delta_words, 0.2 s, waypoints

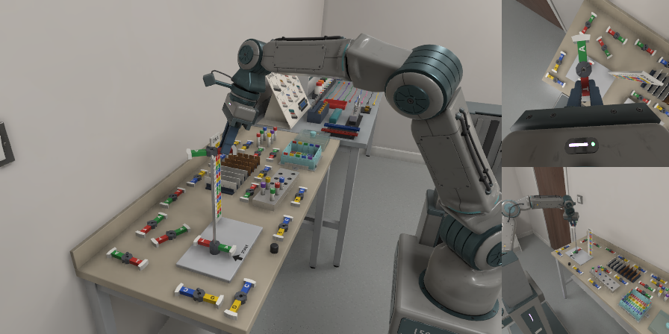R -56 365 810, -33 94 -8, -24 0 97, 14. Base. Camera 1491, 1 46 89, 100 -2 0

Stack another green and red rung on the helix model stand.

R down 9 near 1 close 14 B500500500
